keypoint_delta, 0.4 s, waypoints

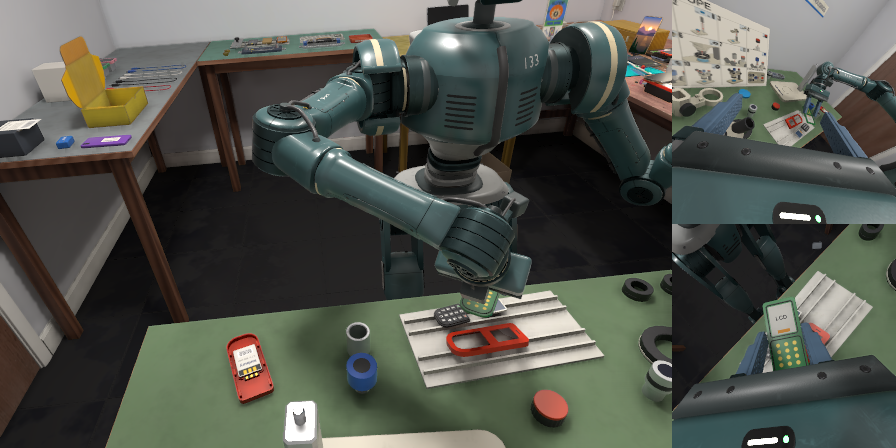R 203 449 467, 32 79 53, 86 -1 -50, 47. L 554 275 563, -65 19 -74, -76 -25 60, 110. Base. Camera 567, -3 58 82, 100 5 0

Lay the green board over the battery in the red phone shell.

R396493515572499473524500436 L500500500 B500500500
